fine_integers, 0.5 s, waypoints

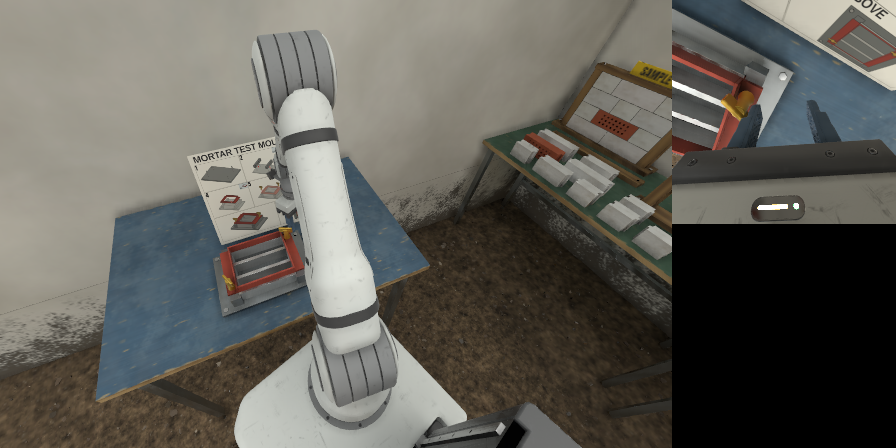R 509 -181 98, 0 1 -100, 26 -96 -1, 52. Base. Head -40 50. Camera -16 101 772, 49 -42 -76, -64 -77 0
50920,-18129,9843,-31050,-4163,9,5220,0,0,0,-6985,8682

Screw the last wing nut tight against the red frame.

50573,-14377,9799,-30369,-7879,57,5224,8,0,0,-6956,8680
